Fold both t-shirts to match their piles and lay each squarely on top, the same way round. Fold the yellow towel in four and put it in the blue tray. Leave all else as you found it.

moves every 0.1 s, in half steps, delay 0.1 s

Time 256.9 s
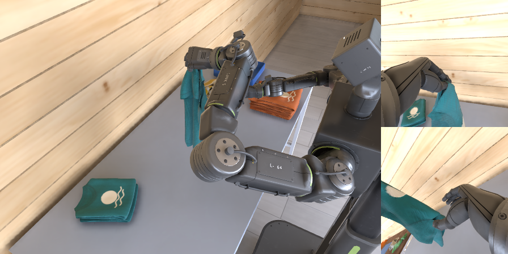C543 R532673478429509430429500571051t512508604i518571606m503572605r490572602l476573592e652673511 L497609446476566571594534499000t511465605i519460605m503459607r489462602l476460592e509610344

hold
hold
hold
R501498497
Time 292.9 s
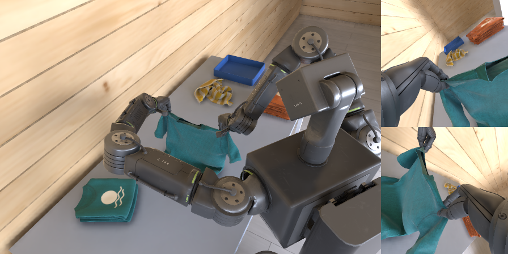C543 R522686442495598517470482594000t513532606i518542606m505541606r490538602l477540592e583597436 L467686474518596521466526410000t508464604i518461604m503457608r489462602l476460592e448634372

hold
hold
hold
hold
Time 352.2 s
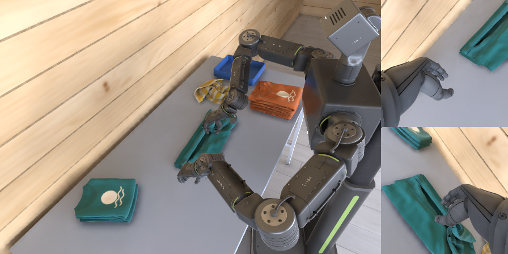C543 R514713470500600500401500515029t513519605i518560606m503560605r489560602l477562592e558642534 L492717408500600501583501445029t512482604i517440605m503440605r489440602l477438592e548657331

B496486532
B498493516
hold
hold
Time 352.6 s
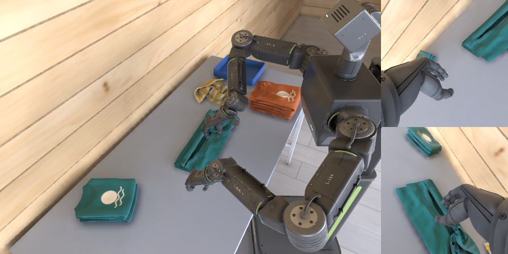C543 R513713465500600500400500505029t513519605i518560606m503560605r489560602l477562592e551642533 L498717401499600501588501453029t512482604i517440605m503440605r489440602l477438592e562657329

hold
hold
hold
hold
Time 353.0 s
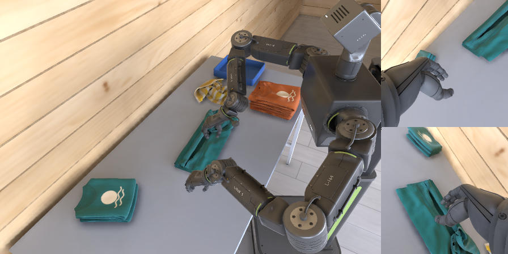C543 R513713464500600500400500505029t513519605i518560606m503560605r489560602l477562592e551642533 L497717400499600501588501453029t512482604i517440605m503440605r489440602l477438592e562657329

hold
R492500500500492500500i500501500r500501500 L507500510500494500500t500502500i500498500m500498500r500498500l500498500
R482500499500484500500t500497500i500503500m500503500r500503500l500503500 L511500519500488500500i500497500m500497500r500497500l500497500
R474500499500476500500r500503500 L514500529500484500500r500497500
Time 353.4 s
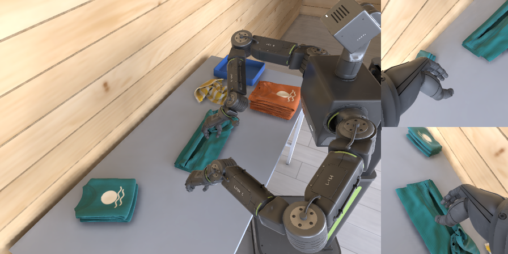C543 R513713464500600500400500504029t513519605i518560606m503560605r489560602l477562592e551642533 L498717401499600501589501454030t512482604i517440605m503440605r489440602l477438592e561657329

R470500500500472500500 L514498533500480500500
R466500500500470500500 L514500535500478500500
R464500498498468502500 L514500535500476500500
R462502496498466502500 L516502539500476500500
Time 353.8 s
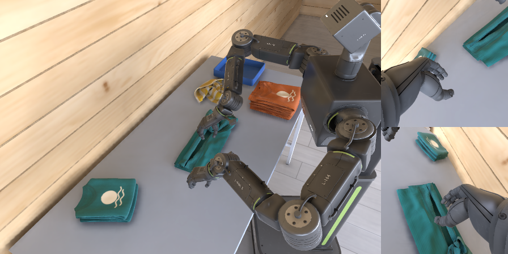C543 R508714464500600501400500490034t513516605i518563606m503563605r489563602l477565592e552641534 L499717405500600501593501463034t512483604i517437605m503437605r489437602l477436592e559659332

R460504494498464502500 L514504539500474500500
R460506492500464500500e493490488 L514506541500474500500
R457506490500462500500e489486483 L514506541498472500500
R457506490500462500500 L512506541498472500500
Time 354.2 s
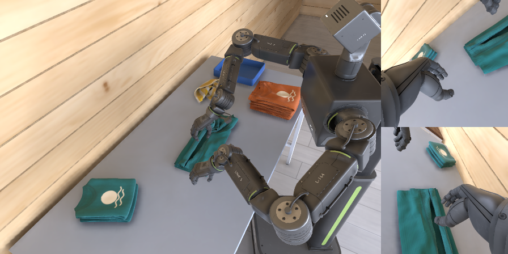C543 R502715463500600500404500471034t513516605i518563606m503563605r489563602l477565592e552640534 L501718411500600501597500477034t512483604i517437605m503437605r489437602l477436592e555663337

R457506488498460502500 L512506541500472500500e465506550
R459508486498460502500 L510510544500472500500e461498552
R461510484498460502500 L508508542500472500500e459490554
R461510482500460500500e480498463 L506508542498470500500e459486558
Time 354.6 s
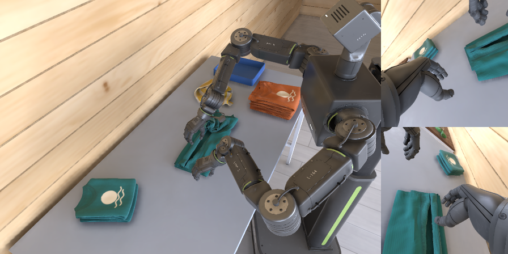C543 R495716461500600500413500450034t513516605i518563606m503563605r489563602l477565592e550638531 L503720418500600500600500492034t512483604i517437605m503437605r489437602l477436592e550664344

R461512480500460500500e480514465 L506510540498470500500e457476562
R461514478500462502500 L506514540500472500500e455462568
R463518476498462502500 L504516538500472500500e456450570
R463524476498462502500 L502518538500472500500e458448576
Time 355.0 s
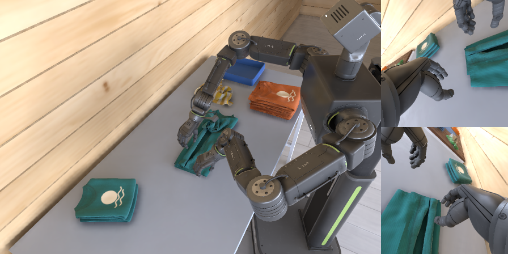C543 R488718458501600500426501432034t513516605i518563606m503563605r489563602l477565592e547639525 L504722425500600500600500509034t512483604i517437605m503437605r489437602l477436592e543661354

R465528476498462502500 L500520534500472500500e464456578
R467532478500462502500 L500522534498474500500e472470574
R469534478500464502500 L500524532498476500500e478478571
R471534477500466502500 L500526530500476500500e482486573
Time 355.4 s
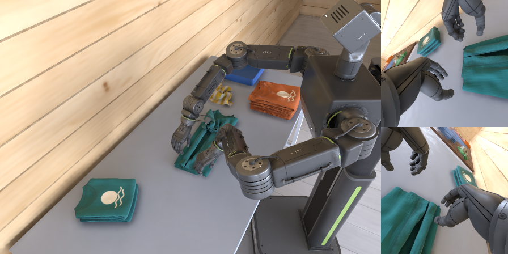C543 R482723454501600500442500419034t513516605i518563606m503563605r489563602l477565592e544649520 L504725431500600500597500524034t512483604i517437605m503437605r489437602l477436592e537654366

R473534477500468502500 L497526528500478502500e486488569
R475532479500472502500 L497526526500480500500e491500559
R481530481500474502500 L497522522500482500500e493500554
R487520487 L499514516500486500500e496502538
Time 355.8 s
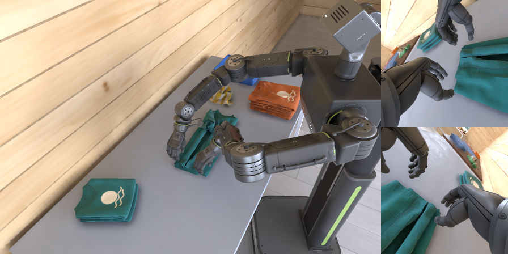C543 R476728451501600500458500409034t513516605i518563606m503563605r489563602l477565592e543660511 L503730435500600500593500536034t512483604i517437605m503437605r489437602l477436592e535652376

Le499504520
hold
R504500498500498500500
L504500500
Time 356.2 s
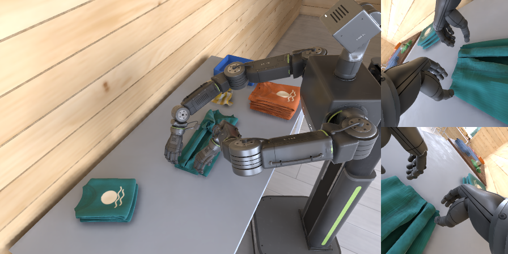C543 R474731449500600500465500406034t513516605i518563606m503563605r489563602l477565592e543663504 L503732437500600500591500542034t512483604i517437605m503437605r489437602l477436592e534652381

hold
hold
hold
R504500500502500500500 L502504498e498494506
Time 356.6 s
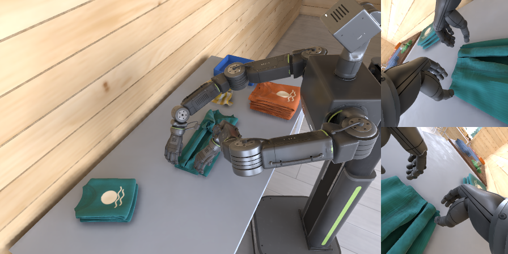C543 R474731449501600500465500406034t513516605i518563606m503563605r489563602l477565592e543664504 L503732437500600500591500542034t512483604i517437605m503437605r489437602l477436592e534652381

R502502498506500500500 L500510498502500498500e498494506
R502506496508500498500 L498514498502500496500e498494508
R502510494510500497500 L498516496502500494500e499494510
R504516494510500495500 L498520496504500494500
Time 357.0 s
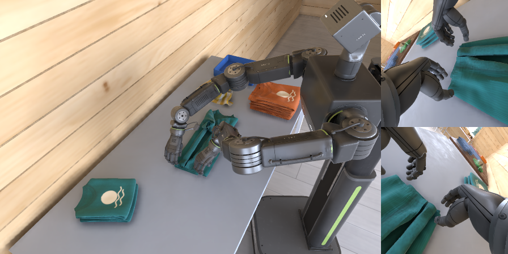C543 R474732449501600503465503406034t513516605i518563606m503563605r489563602l477565592e542664503 L503733437502600501591498542034t512483604i517437605m503437605r489437602l477436592e534652382

R506520496512500495500 L500522496504500494500
R504522496512500495500 L500522498504500494500
R504522496512500497500 L500522498
R504522498510500497500 L500522500502500496500
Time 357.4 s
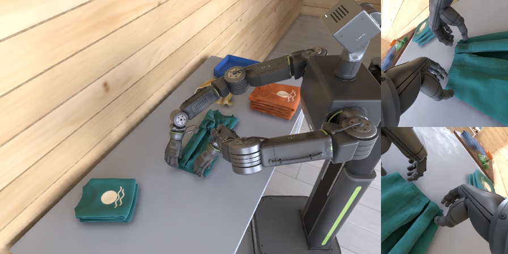C543 R474736448504600509465510407034t513516605i518563606m503563605r489563602l477565592e542665497 L502737437505600502591494542034t512483604i517437605m503437605r489437602l477436592e534652382

R504524498 L502520500
R504526500 L502520500
R504524500502500500500 L502516500
R504516500
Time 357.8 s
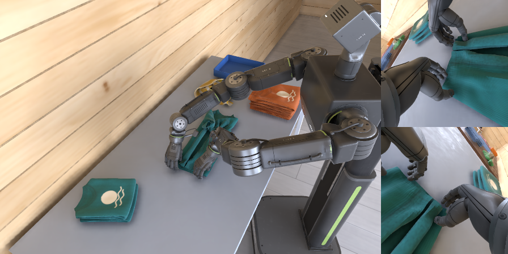C543 R474740448505599512466513407034t513516605i518563606m503563605r489563602l477565592e543667491 L502740437507600503591493542033t512483604i517438605m503437605r489437602l477436592e534655382

L504510500
Ri500501500 Lt500501501i501499501
hold
hold
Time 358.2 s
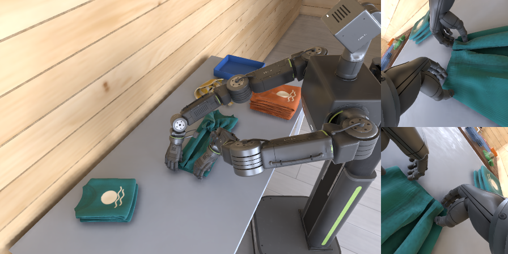C543 R474741448505599512466513407034t513515605i517562605m503563605r489563602l477565592e543668487 L502741437506600503591494542034t512484605i518438605m503437605r489437602l477436592e535655383

hold
R504506504t500506499i500496500m500496500r500495500l500494500 L504508502t500494499i500504500m500505500r500505500l500505500
R506506506 L506508502
R506506508t500505500m500495500r500495500 L508508504t500494500i500504500m500505500r500505500
R507506510t500504500i500496500m500495500r500495500l500495500 Li500504500m500505500r500505500l500505500
R507506510m500496500r500495500l500495500 L510508503t500497500i500504500m500505500r500505500l500505500
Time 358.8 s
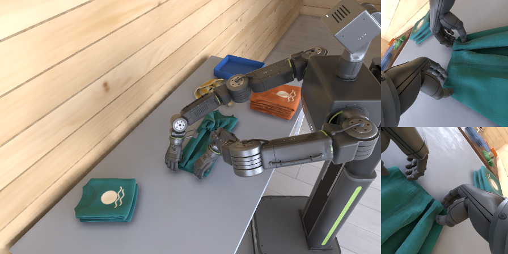C543 R474741448505599512466513407027t513520604i517561605m503559605r489558602l476559592e543668488 L502741437505600503591494542026t512479604i518440605m503442605r489442602l477440592e535655383

R507506510t500504500m500495500r500495500l501495500 L510508503t500496500m500505500r500505500l500505500
R507506510t500504500i500496500m500495500r500495500l501495500 L510508503t500496500i500504500m500505500r500505500l500506500
R507506510t500504500m500495500r500495500l500495500 Lt500496500m500505500r500505500l501506500
R507506512t500504500i500496500m500495500r500495500l500495500 L508508504t500495500m500505500r500505500l501506500
